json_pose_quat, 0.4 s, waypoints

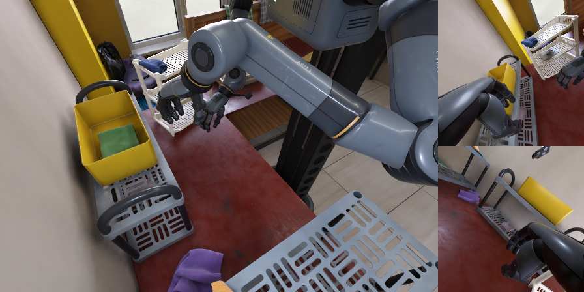R 337 -93 131, 28 12 -95, 86 41 31, 30, tips 17 23 124, 26 70 125, 6 70 124, -15 70 121. L 452 123 396, 0 0 -100, -63 78 0, 38, tips 17 -20 123, 26 -74 124, 6 -74 124, -15 -74 121. Base. Camera 500 534 743, -19 -63 -75, -94 33 -3
{"right": {"position": [0.337, -0.093, 0.131], "rotation": [0.086, 0.529, 0.835, 0.129], "gripper": 0.030, "thumb": [0.017, 0.023, 0.124], "index": [0.026, 0.070, 0.125], "middle": [0.006, 0.070, 0.124], "ring": [-0.015, 0.070, 0.121]}, "left": {"position": [0.452, 0.123, 0.396], "rotation": [0.002, -0.334, 0.943, 0.000], "gripper": 0.038, "thumb": [0.017, -0.020, 0.123], "index": [0.026, -0.074, 0.124], "middle": [0.006, -0.074, 0.124], "ring": [-0.015, -0.074, 0.121]}, "base": [0.000, 0.000, 0.000]}

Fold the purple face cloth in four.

{"right": {"thumb": [0.017, 0.024, 0.123], "index": [0.026, 0.071, 0.125], "middle": [0.006, 0.070, 0.125]}, "left": {"position": [0.414, 0.172, 0.347], "rotation": [-0.001, -0.487, 0.873, 0.002], "gripper": 0.037, "thumb": [0.017, -0.019, 0.123]}}
